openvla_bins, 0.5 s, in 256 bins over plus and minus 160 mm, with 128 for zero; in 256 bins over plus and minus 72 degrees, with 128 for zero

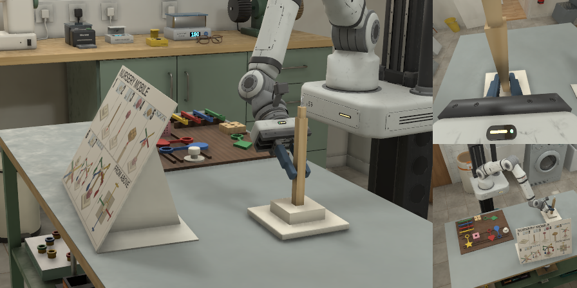R 160 53 1404, 32 76 -57, -92 9 -39, 20. Base. Camera 1338, 1 -96 -27

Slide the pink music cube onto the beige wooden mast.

128 128 128 128 128 128 102 128 128 128
